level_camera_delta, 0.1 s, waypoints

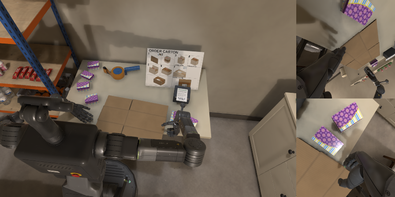R 122 1180 586, -75 64 17, 63 77 -15, 48, tips 15 13 125, 21 75 125, 4 76 125, -12 76 122, -28 79 110. L -384 1103 674, 97 -10 -23, -10 -99 2, 30, tips 56 -104 74, 27 -144 97, 5 -154 102, -17 -145 98, -40 -123 85. Base. Camera 2047, 0 82 57, 100 0 0

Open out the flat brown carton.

R500515505501501500496t501506499i500495499m500497499r500498500l500498500 L505515500500500501499t500500500i500500500m500500500r500500500l500500500 B500500500
